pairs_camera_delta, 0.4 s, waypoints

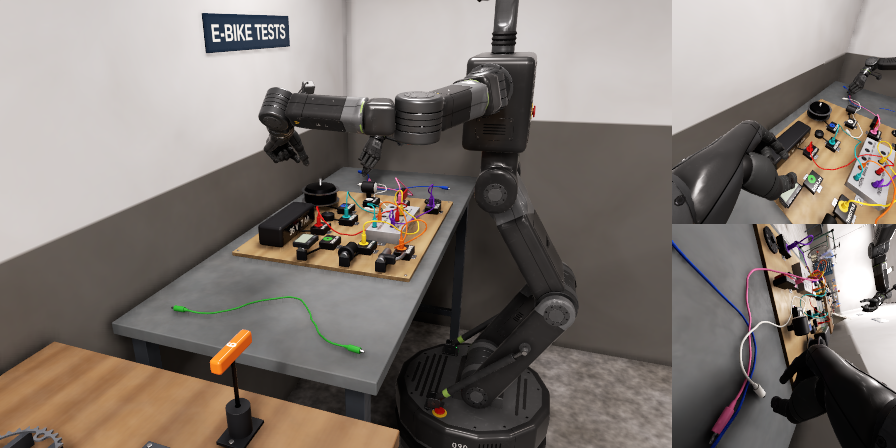R 116 -210 2087, -49 82 28, 5 35 -94, 11, tips 15 29 125, 15 65 126, 6 44 74, -10 41 66, -21 39 60. L -90 -163 1312, 47 63 62, 62 26 -74, 11, tips 15 -29 125, 15 -66 126, 6 -43 74, -10 -40 66, -22 -39 59. Base. Camera 1421, -2 -94 -35

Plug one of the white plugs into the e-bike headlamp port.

R: position x=+4 y=+44 z=+22 rotation rx=-2.0 ry=-7.1 rz=+18.9 grip=+1 thumb thumb_x=+0 thumb_y=+0 thumb_z=+0 index index_x=+0 index_y=+1 index_z=+0 middle middle_x=+0 middle_y=+0 middle_z=-1 ring ring_x=+0 ring_y=+0 ring_z=+0 little little_x=+1 little_y=-1 little_z=-1 | L: position x=+0 y=+0 z=-1 grip=+1 thumb thumb_x=+0 thumb_y=+1 thumb_z=+0 index index_x=+0 index_y=+0 index_z=+0 middle middle_x=+0 middle_y=+0 middle_z=+0 ring ring_x=+0 ring_y=+0 ring_z=+0 little little_x=+0 little_y=+0 little_z=+0 | base forward=+0 left=+0 turn_left=+0.0
